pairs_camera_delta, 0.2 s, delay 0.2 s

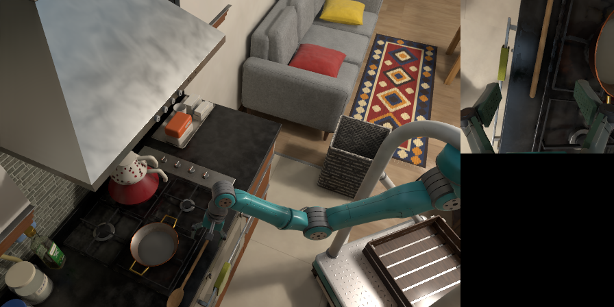R -89 321 1260, -29 79 54, -95 -30 -6, 92. Camera 1267, 1 -66 -75

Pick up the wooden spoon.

position x=-18 y=+32 z=+29 rotation rx=-2.9 ry=+12.6 rz=+4.6 grip=-57
